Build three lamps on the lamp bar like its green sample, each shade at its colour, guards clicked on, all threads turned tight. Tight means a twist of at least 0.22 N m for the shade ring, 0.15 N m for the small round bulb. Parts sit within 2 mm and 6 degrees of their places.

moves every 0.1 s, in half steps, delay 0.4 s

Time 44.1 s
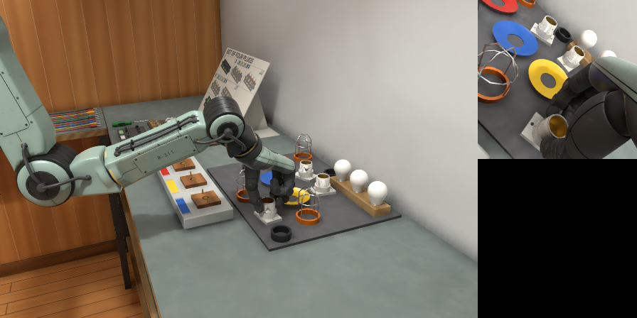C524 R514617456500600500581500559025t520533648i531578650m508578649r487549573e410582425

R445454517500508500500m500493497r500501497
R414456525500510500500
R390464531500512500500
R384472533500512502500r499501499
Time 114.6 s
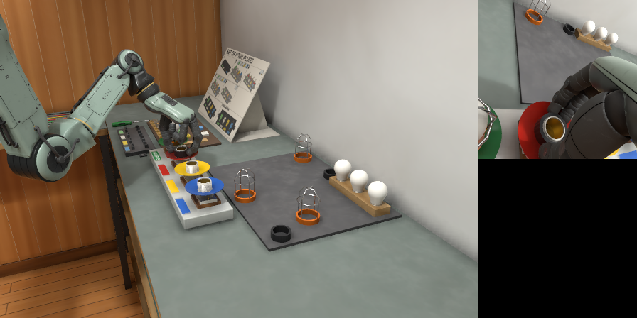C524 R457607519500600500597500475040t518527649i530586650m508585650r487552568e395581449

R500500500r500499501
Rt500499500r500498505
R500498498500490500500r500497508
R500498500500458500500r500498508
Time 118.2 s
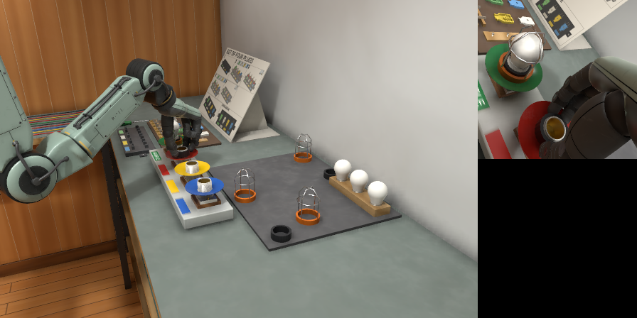C524 R457607519499600500567500574036t519528648i531584650m508583650r487550569e391585432

R500502502498572500500
R498500502498574500500t501507499i500496499m500497499
R498500502498576500500t500502500i500499500m500499500
R500498502498556500500t500499500i500501500m500501500
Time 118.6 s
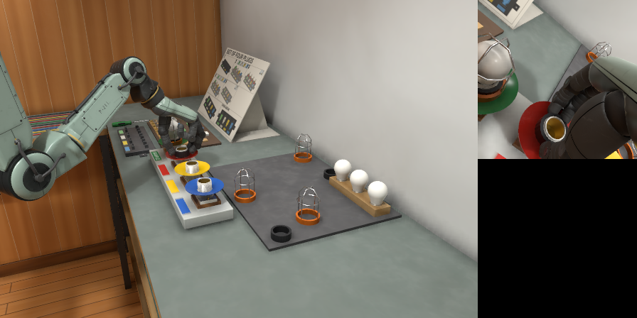C524 R457607519500600501597500525036t519528649i531584650m508583650r487551567e391584436

R500496502498496500500
R500498500500442500500i500501500m500501500
R498498496500422500500t500499500i500501500m500501500
R498496498500424500500t500496500i500504500m500504500
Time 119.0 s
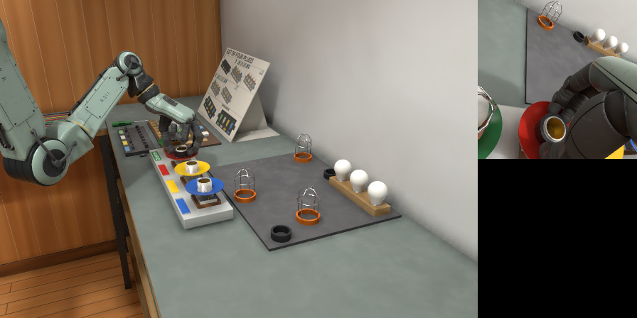C524 R457607519500600500598500482039t518527649i531585650m508584650r487551567e394582447

R500498500502426500500t500495500i500504500m500505500
R500500502502428500500t500497500i500504500m500503500
R500500500502430500500i500501500r500498505
R502500498502432500500r500497507
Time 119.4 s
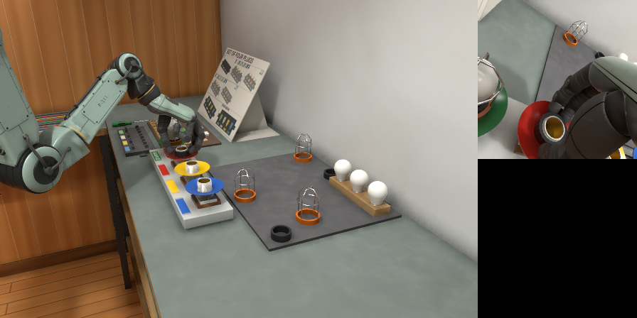C524 R457607519500600499595500530042t519526649i531587650m508586650r487551567e392584437

R502500498502432500500r500497508
R502500500502432500500t501500500r500499507
R500500500500432500500r500500505
R500500500500432500500r500501504
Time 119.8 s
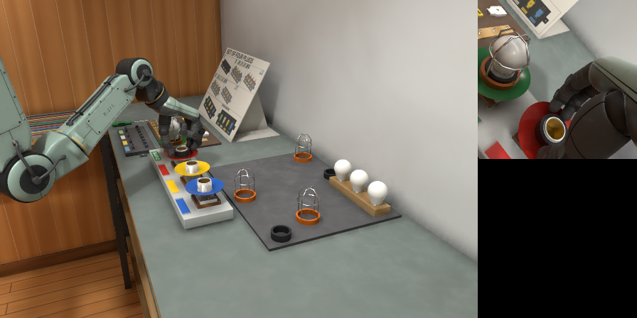C524 R457607519500600500566500575048t519522649i531590650m508590650r487549571e392585432

R502500500500426502500r500500502
R502500498500422502500r500500501
R502500500500422502500t500504500i500496500m500496500
R502502500500424502500t500505500i500494500m500494500
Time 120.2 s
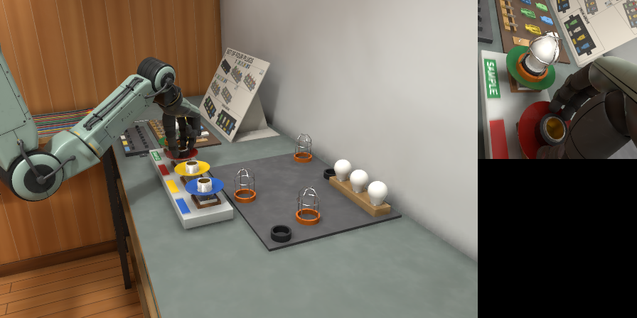C524 R457607519501600500513500599048t520522649i531590650m508590650r487549579e397584435

R502500500500438502500t500505500
R500500500498460502500t500504500i500496500m500496500
Rt500502499i500498499m500499499
R500502498498508500500t500507499i499496499m500497499r500500497
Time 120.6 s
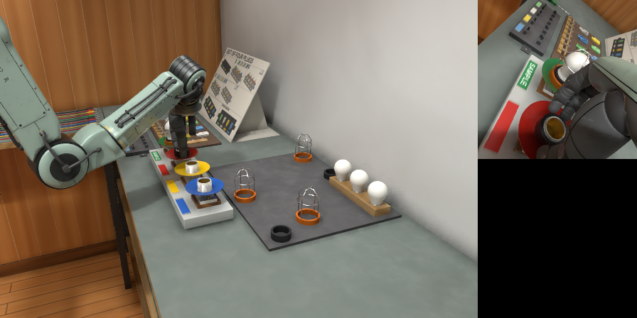C524 R457607519501600501462500592042t520525649i531587650m508586650r487548580e410580443

R500502498500538500500t500512498i499495499m500495498r500500496
R498502500500568500500t501511498
R498500500500584500500t501509498r500500497
R498500500500582500500t502510498i499495499r500500497
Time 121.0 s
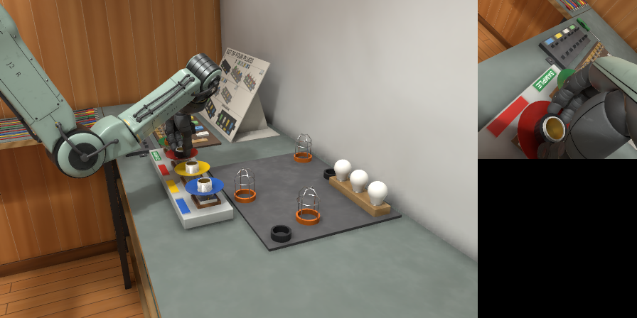C524 R457607519500600500452500588037t519528648i531584650m508584650r487548578e413578445

R498500500500578498500r500500497
R498500500500574498500r500501497
R498500500502572498500r500501497
R498500500502570498500
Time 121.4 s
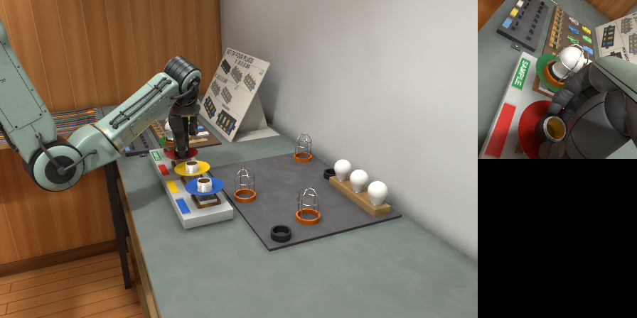C524 R457607519499600499509501600036t519528648i531584650m508584650r487548574e401583437

R498500502500568500500r500501497
R500500502500566500500
R500500502500568498500
R498500502498568498500r500502498
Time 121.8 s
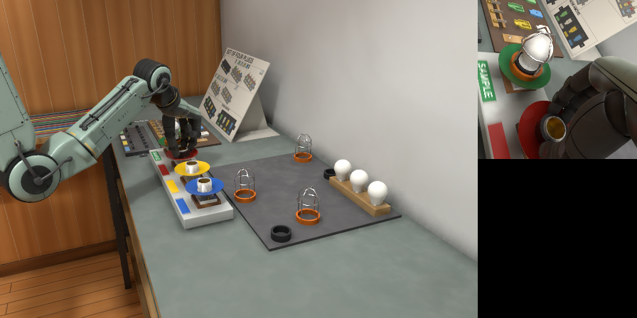C524 R457607519500600500554500584036t519528648i531584650m508584650r487549571e392585432

R498500502498570500500
R500500502500572500500
R500500502500574500500t502508499i500496499m500496499
R500498502498576500500t501503500i500498500m500499500
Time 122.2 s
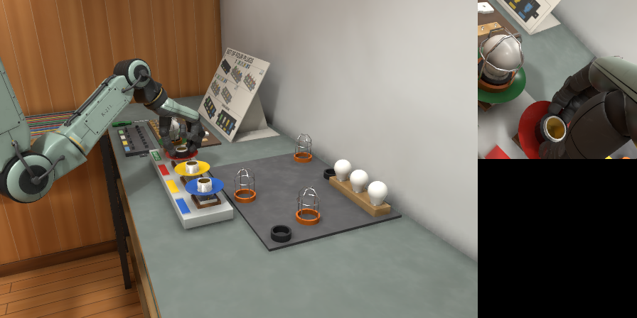C524 R457607519500600500591500542036t519528648i531584650m508584650r487551568e391585433

R500498502498572500500t500499500i500501500m500501500
R500496502498542500500
R500496502498510500500i500501500m500501500
R498498500500498500500t500499500i500501500m500501500
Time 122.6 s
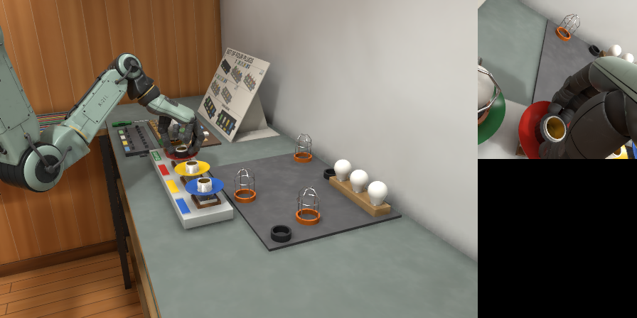C524 R457607519500600501599500487037t519527649i531584650m508584650r487552567e393583444

Rt500498500i500503500m500503500
R500500500t500496500i500504500m500504500
Rt500497500m500503500
R500500500500496500500r500498505
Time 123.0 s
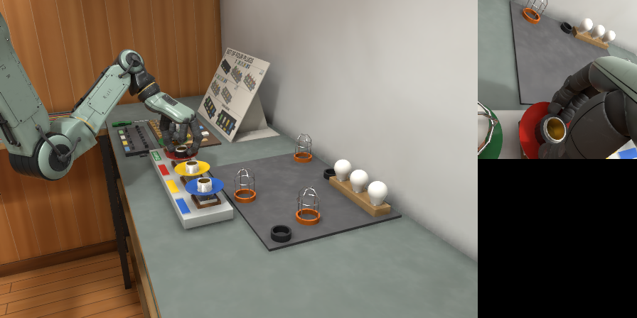C524 R457607519500600500597500476040t519526649i531586650m508586650r487552567e395582448

R500498500500466500500r500498506
R500498498500434500500r500499506
R500498496500422500500r500499507
R500498498500424500500r500499506
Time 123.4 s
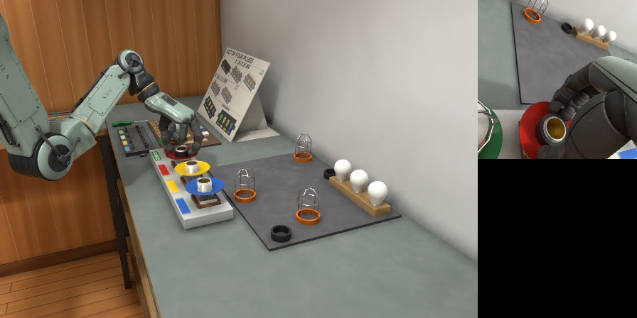C524 R457607519500600500598500481047t519523649i531589650m508589650r487551570e395582448

R500500500502426500500r500498505
R500500500502428500500
R500500498502430500500
R502498498502432500500
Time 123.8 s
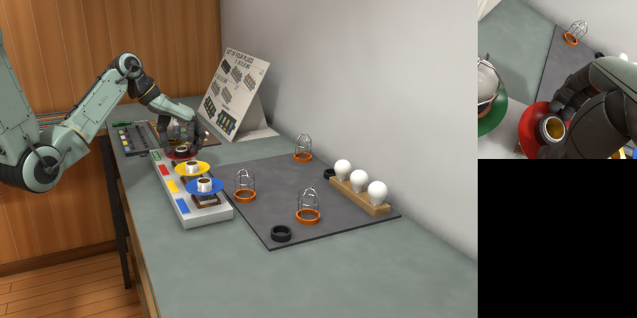C524 R457607519500600499595501530047t519523649i531589650m508589650r487549577e392584437

R502500498502432500500
R502500500502432500500
R500500500502432500500
R502500500500430500500
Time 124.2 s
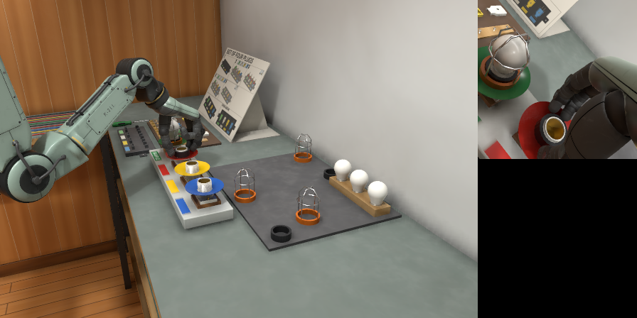C524 R457607519500600499566501575047t519523649i531589650m508589650r487548579e392585432

R502500500500426502500
R502500500500422502500
R502500500500422502500t501503500i500496500m500496500
R502500500500424502500t501505500i500495500m500495500
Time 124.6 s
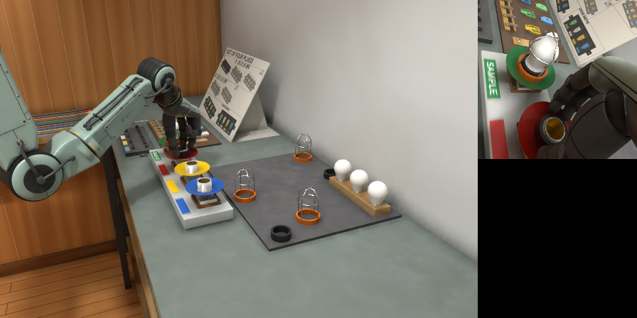C524 R457607519501600500520500598047t519523649i531589650m508589650r487548579e397584435

R500500500500438502500i500495500m500495500
R500500500498458502500t500504500i500496500m500497500
R500502500498484500500t500502500i500499500
R500502498500510500500t500507499i499497499m500497499r500501498
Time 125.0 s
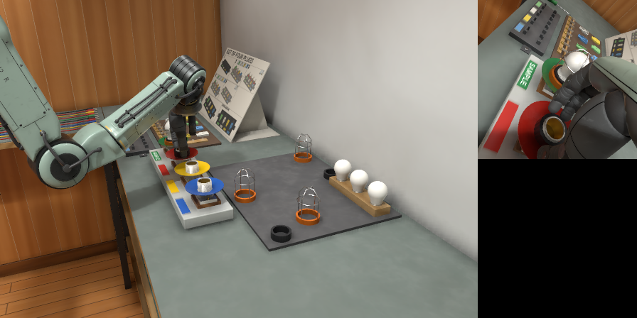C524 R457607519500600501457500590040t520526649i531585650m508585650r487548579e410580443

R500502498500538500500t500512498i499495499m500495498r500500496
R500502500500568502500
R498502500500584500500t501512498i499493499m500493498r500500497
R498502500500582500500r500500497
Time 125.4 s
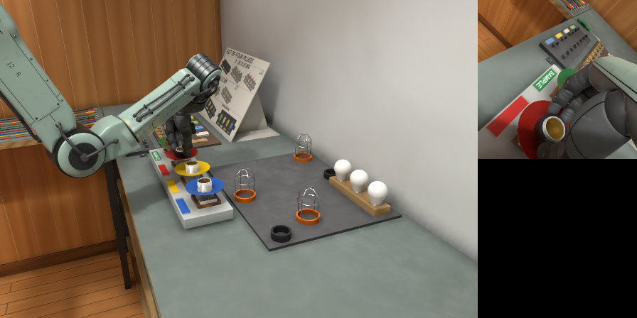C524 R457607519500600500449500586038t520527649i531584650m508584650r487548579e413578445

R498500500500578500500r500500497
R500502500500574498500r500501497
R500502500500570498500i500495499r500501497
R498500500500570498500t502511498m500494499r500501497
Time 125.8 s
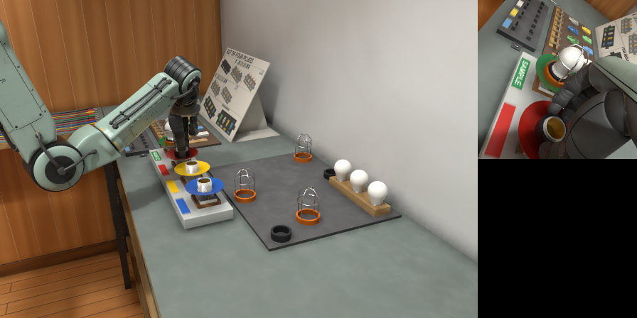C524 R457607519499600500502500600036t518528649i531583650m508584650r487548574e401583437

R498500500500568498500t502510498m500495499r500501497
R498502502500566498500
R498502502500568500500t503509498i499496499r500501498
R498500502500568500500t503508498r500502499
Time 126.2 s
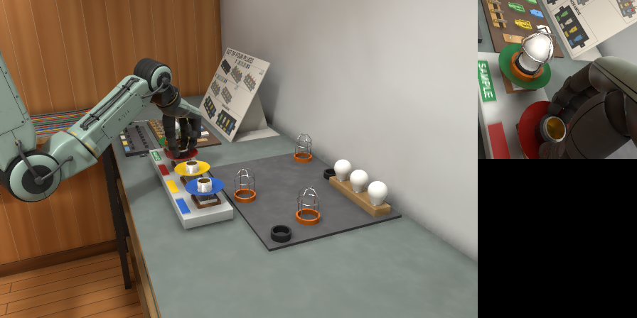C524 R457607519499600500554501584036t518528649i531583650m508584650r487549571e393585432

R500500502500570500500t503508499
R500500502500572500500t502510498i499495499
R498500502498574500500t501509498
R498500502498574500500t500504500i500498500m500498500
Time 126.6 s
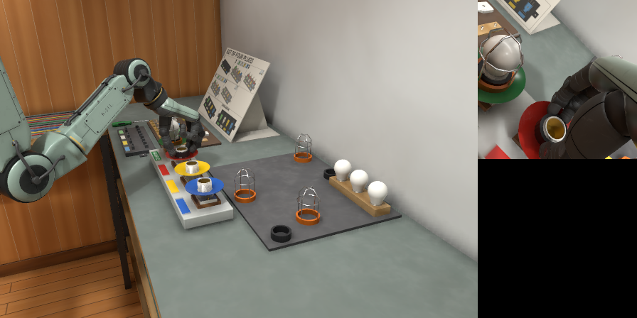C524 R457607519500600500591500541037t519528648i531583650m508584650r487551568e391585434

R498498504498568500500t500499500i500501500m500501500
R498496502498516500500
R500496500498454502500t501499500i500501500m500501500
R500498498500424502500t500499500i500501500m500501500
